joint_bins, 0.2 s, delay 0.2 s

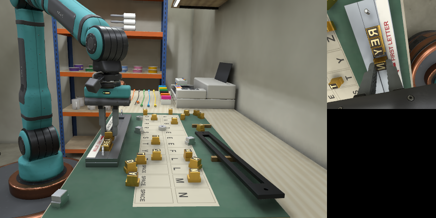R joints 32 -2 117 0 65 -137, 517 -285 61, 0 0 -100, -97 -25 0, 19. Camera 777 -855 263, -19 96 -22, 98 20 3

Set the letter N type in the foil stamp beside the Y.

128 129 130 128 125 128 0
